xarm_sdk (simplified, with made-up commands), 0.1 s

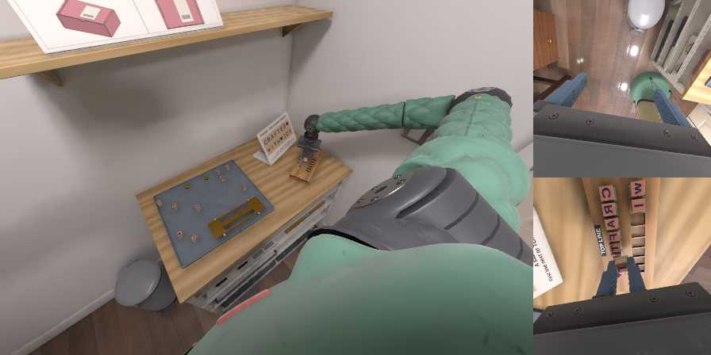R 560 -679 87, 0 0 -100, -87 -49 0, 18. L 522 505 285, 0 0 -100, 0 -100 0, 110. Base. Head -38 49. Camera 118 -49 783, 51 -40 -76, -62 -78 0
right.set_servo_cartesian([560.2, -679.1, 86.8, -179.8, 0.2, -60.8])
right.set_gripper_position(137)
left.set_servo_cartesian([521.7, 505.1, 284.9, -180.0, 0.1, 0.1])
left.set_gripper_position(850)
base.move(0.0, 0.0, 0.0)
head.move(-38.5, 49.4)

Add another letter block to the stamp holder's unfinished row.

right.set_servo_cartesian([553.7, -726.1, 84.0, -180.3, 0.0, -65.8])
right.set_gripper_position(68)
left.set_servo_cartesian([521.6, 505.0, 284.8, -180.0, 0.1, 0.1])
head.move(-38.4, 49.4)
